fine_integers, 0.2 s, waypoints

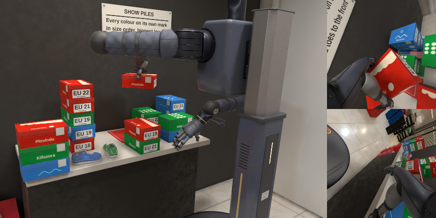R 274 10 25, 40 -4 -91, -9 99 -9, 96, tips 15 -25 115, 21 119 116, 4 120 117, -13 120 113, -27 112 96. L 554 128 340, 12 23 -96, -74 67 7, 96, tips 14 15 121, 21 -110 121, 4 -108 125, -12 -107 121, -27 -101 104. Base. Camera -664 855 508, 78 -57 -23, -58 -81 4
27408,961,2452,-1440,27248,-919,9600,1514,-2531,11537,2122,11866,11622,445,11952,11711,-1279,11974,11332,-2718,11240,9633,55398,12821,33967,-11776,26775,2455,9600,1442,1501,12112,2110,-10963,12061,441,-10766,12506,-1224,-10719,12139,-2745,-10065,10423,0,0,0

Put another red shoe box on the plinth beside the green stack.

27393,935,2452,-1440,27246,-927,9543,1544,-2501,11502,2127,11862,11626,448,12039,11696,-1285,11976,11328,-2800,11475,9384,58166,16521,31955,-9945,27325,2280,9412,1103,479,12313,2060,-10453,12288,457,-9897,12650,-1259,-10095,12344,-2825,-10343,10201,0,0,1
